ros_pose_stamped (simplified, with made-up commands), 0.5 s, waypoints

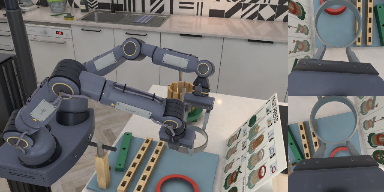R 608 -105 130, 9 41 -91, 98 -21 1, 68. L 642 53 131, -8 -40 -91, -98 20 0, 68. Base. Camera 684 -901 789, -22 84 -49, 97 24 -1
right_pose: {position: {x: 0.6081, y: -0.1051, z: 0.1300}, orientation: {x: -0.758, y: -0.616, z: -0.168, w: 0.132}}
right_gripper: {position: 0.0684}
left_pose: {position: {x: 0.6418, y: 0.0532, z: 0.1306}, orientation: {x: 0.618, y: -0.758, z: 0.133, w: 0.162}}
left_gripper: {position: 0.0684}
base: {forward: 0.0000, left: 0.0000, turn_left: 0.000}

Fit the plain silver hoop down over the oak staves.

right_pose: {position: {x: 0.5562, y: -0.1014, z: 0.2080}, orientation: {x: -0.783, y: -0.583, z: -0.175, w: 0.128}}
right_gripper: {position: 0.0680}
left_pose: {position: {x: 0.6011, y: 0.0482, z: 0.2082}, orientation: {x: 0.583, y: -0.783, z: 0.131, w: 0.174}}
left_gripper: {position: 0.0681}
